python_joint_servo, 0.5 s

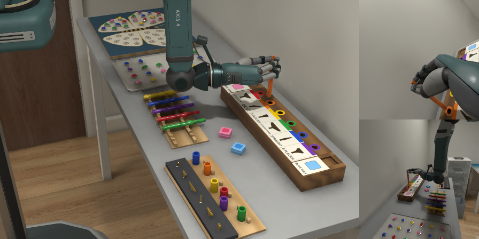R joints 10 76 102 -89 92, 678 -79 174, 89 45 4, 45 -89 -1, 5, tips 16 37 124, 21 57 125, 4 57 125. Torso joints 776. Base. Camera 211 -1149 747, 17 82 -55, 98 -21 -1
arm.servo_j([0.181, 1.323, 1.780, -1.561, 1.605])
arm.gripper.move(0.005)
arm.move_thumb(0.016, 0.037, 0.124)
arm.move_index(0.021, 0.057, 0.125)
arm.move_middle(0.004, 0.057, 0.125)
torso.move(0.776)
base.move(0.000, 0.000, 0.000)

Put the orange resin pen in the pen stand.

arm.servo_j([0.180, 1.364, 1.730, -1.581, 1.611])
arm.gripper.move(0.000)
arm.move_thumb(0.016, 0.051, 0.118)
arm.move_index(0.020, 0.047, 0.121)
arm.move_middle(0.005, 0.052, 0.123)
